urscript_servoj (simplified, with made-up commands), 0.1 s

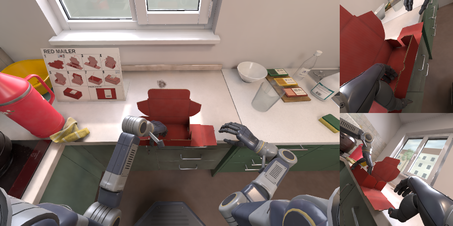R joints 13 13 42 69 76 -103 -98, 445 -259 855, 46 62 -63, 44 46 77, 44, tips 15 17 124, 21 77 126, 4 76 125, -12 77 122, -27 79 109. L joints -15 10 -1 97 11 -79 -25, 443 58 822, -6 11 -99, -75 66 12, 64, tips 17 -7 124, 20 -86 125, 4 -84 125, -12 -80 121, -27 -82 109. Torso joints 612. Base. Head 0 52. Camera 105 -1 1467, 62 0 -79, 0 -100 0
right: servoj([0.2341, 0.2268, 0.7327, 1.2058, 1.3255, -1.7982, -1.7169])
right: rq_move(137)
right: set_thumb([0.015, 0.017, 0.124])
right: set_index([0.021, 0.077, 0.126])
right: set_middle([0.004, 0.076, 0.125])
right: set_ring([-0.012, 0.077, 0.122])
right: set_little([-0.027, 0.079, 0.109])
left: servoj([-0.2690, 0.1751, -0.0197, 1.6941, 0.1894, -1.3727, -0.4372])
left: rq_move(86)
left: set_thumb([0.017, -0.007, 0.124])
left: set_index([0.020, -0.086, 0.125])
left: set_middle([0.004, -0.084, 0.125])
left: set_ring([-0.012, -0.080, 0.121])
left: set_little([-0.027, -0.082, 0.109])
set_torso([0.612])
set_base([0.000, 0.000, 0.0000])
set_head([-0.0007, 0.9080])

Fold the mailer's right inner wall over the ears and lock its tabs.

right: servoj([0.3036, 0.2556, 0.7318, 1.1067, 1.2946, -1.8747, -1.9456])
right: rq_move(136)
right: set_index([0.021, 0.077, 0.125])
right: set_middle([0.004, 0.077, 0.125])
left: servoj([-0.2725, 0.1829, -0.0239, 1.6607, 0.1728, -1.3895, -0.4318])
left: rq_move(93)
left: set_thumb([0.016, -0.009, 0.125])
left: set_index([0.021, -0.086, 0.125])
left: set_middle([0.004, -0.083, 0.125])
set_base([0.000, 0.000, -0.0001])
